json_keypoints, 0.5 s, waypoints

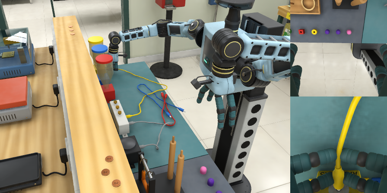R 495 -529 814, 16 0 -99, 2 100 0, 0, tips 19 -8 107, 19 8 107, -19 12 107, -19 -12 107. L 360 414 1167, 0 0 -100, 0 -100 0, 112, tips 19 66 131, 19 -66 131, -19 -66 131, -19 66 131. Base. Camera 780 987 1690, -26 -78 -57, -95 32 1
{"right": {"points": [475.6, -529.6, 932.4, 494.4, -539.6, 813.9, 494.7, -519.4, 813.9], "thumb": [18.9, -8.2, 106.6], "index": [18.6, 8.2, 106.9], "middle": [-18.6, 11.5, 107.0], "ring": [-18.6, -12.2, 107.0]}, "left": {"points": [360.1, 414.1, 1286.9, 359.9, 348.2, 1167.0, 359.8, 479.9, 1166.9], "thumb": [18.6, 66.1, 131.1], "index": [18.6, -66.1, 131.0], "middle": [-18.6, -66.1, 131.0], "ring": [-18.6, 66.1, 131.0]}, "base": [0.0, 0.0, 0.000]}

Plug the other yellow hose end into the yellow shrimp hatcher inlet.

{"right": {"points": [477.3, -529.6, 929.6, 509.3, -540.0, 814.0, 509.6, -520.0, 814.0], "thumb": [18.1, 5.6, 94.6], "index": [18.6, -12.5, 85.4], "middle": [-18.6, -9.3, 86.4], "ring": [-18.6, 8.8, 86.2]}, "left": {"points": [360.2, 414.4, 1286.8, 360.0, 348.4, 1166.9, 359.9, 480.1, 1166.7]}, "base": [0.0, 0.3, 0.000]}
